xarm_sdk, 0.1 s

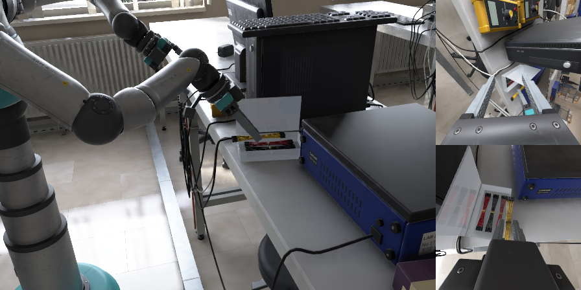R 577 -138 910, 60 -8 -80, -14 -99 0, 19. L 475 87 987, 70 -27 -67, 65 -15 74, 60. Camera 286 -958 1327, 21 87 -46, 97 -25 -4
right.set_servo_cartesian([576.5, -137.6, 910.0, -179.7, -37.0, -8.3])
right.set_gripper_position(202)
left.set_servo_cartesian([475.2, 86.8, 986.7, 131.9, 4.3, 72.7])
left.set_gripper_position(640)

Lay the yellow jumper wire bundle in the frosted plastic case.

right.set_servo_cartesian([611.3, -111.0, 905.9, -179.6, -37.2, -8.4])
right.set_gripper_position(152)
left.set_servo_cartesian([475.1, 86.9, 986.6, 131.9, 4.3, 72.6])
